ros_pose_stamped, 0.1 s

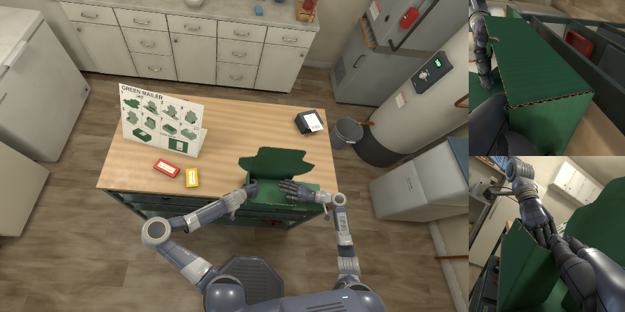R 496 -94 892, 0 64 -76, 27 74 62, 28, tips 50 105 74, 27 143 97, 4 154 102, -17 145 97, -39 123 85. L 534 115 908, 69 10 -72, -1 99 12, 10, tips 11 -36 123, 20 -61 124, 4 -61 124, -13 -61 121, -28 -61 109. Base. Camera 158 255 1972, 45 -6 -89, 5 -99 9
right_pose: {position: {x: 0.4955, y: -0.0943, z: 0.8916}, orientation: {x: -0.126, y: -0.931, z: -0.340, w: 0.045}}
right_gripper: {position: 0.0281}
right_thumb: {thumb_x: 0.0499, thumb_y: 0.1054, thumb_z: 0.0742}
right_index: {index_x: 0.0267, index_y: 0.1434, index_z: 0.0967}
right_middle: {middle_x: 0.0044, middle_y: 0.1535, middle_z: 0.1017}
right_ring: {ring_x: -0.0171, ring_y: 0.1451, ring_z: 0.0971}
right_little: {little_x: -0.0392, little_y: 0.1227, little_z: 0.0852}
left_pose: {position: {x: 0.5343, y: 0.1149, z: 0.9082}, orientation: {x: 0.017, y: 0.926, z: 0.060, w: 0.372}}
left_gripper: {position: 0.0098}
left_thumb: {thumb_x: 0.0105, thumb_y: -0.0361, thumb_z: 0.1231}
left_index: {index_x: 0.0201, index_y: -0.0610, index_z: 0.1238}
left_middle: {middle_x: 0.0040, middle_y: -0.0607, middle_z: 0.1239}
left_ring: {ring_x: -0.0126, ring_y: -0.0612, ring_z: 0.1212}
left_little: {little_x: -0.0277, little_y: -0.0611, little_z: 0.1089}
base: {forward: 0.0000, left: 0.0000, turn_left: 0.000}

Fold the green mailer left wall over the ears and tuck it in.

right_pose: {position: {x: 0.4959, y: -0.0937, z: 0.8796}, orientation: {x: -0.134, y: -0.931, z: -0.333, w: 0.066}}
right_gripper: {position: 0.0287}
right_thumb: {thumb_x: 0.0506, thumb_y: 0.1046, thumb_z: 0.0751}
right_index: {index_x: 0.0271, index_y: 0.1438, index_z: 0.0966}
right_middle: {middle_x: 0.0043, middle_y: 0.1535, middle_z: 0.1017}
right_little: {little_x: -0.0404, little_y: 0.1154, little_z: 0.0935}
left_pose: {position: {x: 0.5373, y: 0.1158, z: 0.9095}, orientation: {x: 0.027, y: 0.920, z: 0.083, w: 0.382}}
left_gripper: {position: 0.0148}
left_thumb: {thumb_x: 0.0112, thumb_y: -0.0353, thumb_z: 0.1221}
left_index: {index_x: 0.0201, index_y: -0.0639, index_z: 0.1237}
left_middle: {middle_x: 0.0040, middle_y: -0.0643, middle_z: 0.1238}
left_ring: {ring_x: -0.0126, ring_y: -0.0648, ring_z: 0.1213}
left_little: {little_x: -0.0278, little_y: -0.0654, little_z: 0.1089}
base: {forward: 0.0001, left: 0.0001, turn_left: 0.000}
